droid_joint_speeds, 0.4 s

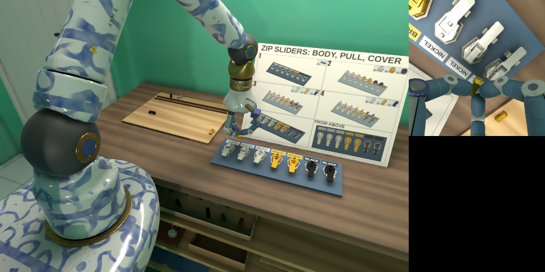R joints -1 36 -30 107 23 45 -144, 470 -180 53, -2 -1 -100, -21 98 -1, 8, tips 0 -15 133, 10 7 131, -8 6 132. Torso joints 515. Base. Camera -166 -344 496, 76 33 -57, 39 -92 -2

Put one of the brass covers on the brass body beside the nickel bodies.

[0.44, 0.17, -0.06, -0.25, 0.10, 0.10, -0.15, 1.00, 0.000, 0.000, 0.000, 0.000, 0.000, 0.000, 0.000, 0.000, 0.000, 0.002, 0.000, 0.000, 0.000]
